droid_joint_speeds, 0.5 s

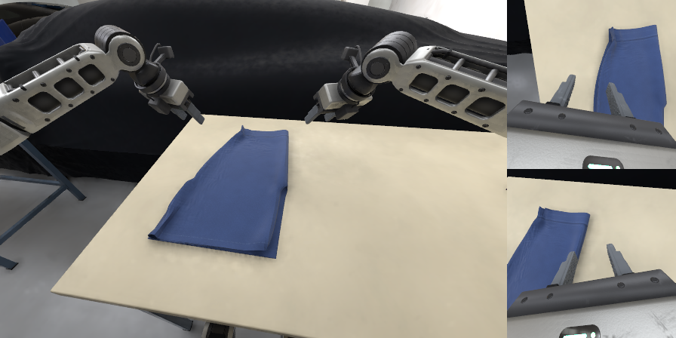R joints 90 38 -80 90 73 -67 31, 601 -128 339, 54 26 -80, 39 -92 -3, 54. L joints 80 50 -64 92 77 -77 18, 575 233 337, 48 -23 -85, -38 -93 4, 56. Torso joints 306. Base. Head 6 43. Camera 122 8 574, 73 7 -68, 10 -100 0

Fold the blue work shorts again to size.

[-0.12, -0.43, 0.01, -0.64, -0.03, 0.27, -0.29, 0.51, -0.03, -0.63, -0.04, -0.76, -0.13, 0.34, -0.34, 0.49, 0.003, 0.000, 0.000, 0.000, 0.00, 0.00]
